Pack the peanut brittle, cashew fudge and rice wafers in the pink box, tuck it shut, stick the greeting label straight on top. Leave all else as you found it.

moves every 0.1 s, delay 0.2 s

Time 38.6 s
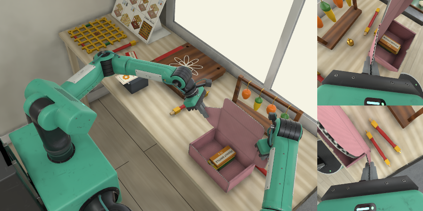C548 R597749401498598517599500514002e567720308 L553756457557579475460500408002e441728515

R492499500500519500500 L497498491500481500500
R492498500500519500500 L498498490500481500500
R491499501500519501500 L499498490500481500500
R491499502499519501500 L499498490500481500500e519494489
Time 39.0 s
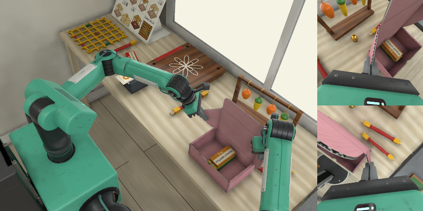C548 R594749402503598517599500486003e567720306 L552756454561579492487500401002e445726513

R492499503500519500500 L499498490501481500500
R492499503500519500500 L500498491501482499500
R492499503500519500500 L501498490500481499500
R492499504500519500500 L502498490500481500500
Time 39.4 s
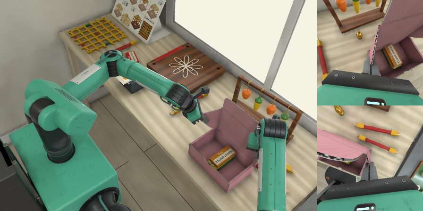C548 R592749402507598516591500459002e567720307 L552756450561579509515500401002e452724508

R492499505500518500500 L502498490500482500500
R492499505500518500500 L502499490501482499500
R491500504501518499500 L502499490502482498500
R490501503504517497500e500498499 L501501489503483495500
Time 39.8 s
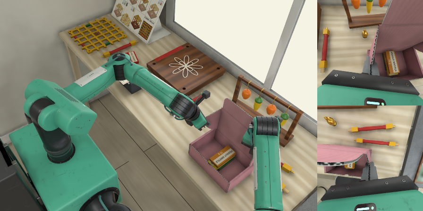C548 R589749404511598513577500436002e567720309 L553757447556579525541500409002e462723501

R488503501506515494500e498500493 L500502490505485492500
R488505498509511491500 L497505490508490489500e512502487
R487507495510506488500 L495507491510494487500e508493492
R487509493511502486500 L494509492512498485500e506487494
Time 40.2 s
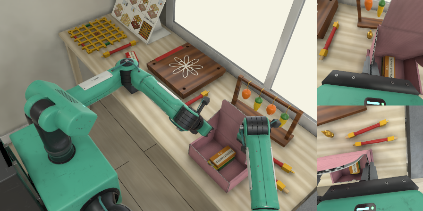C548 R586750404521596515559500419002e567720305 L553758443554573542563499422002e469724493

R488510493512500485500 L494510494513500485500
R489511493511500486500 L494510494513501486500e509483491
R489513494510500487500 L494511494512501486500e511479488
R491511495509499488500 L496509495511501488500e513480484
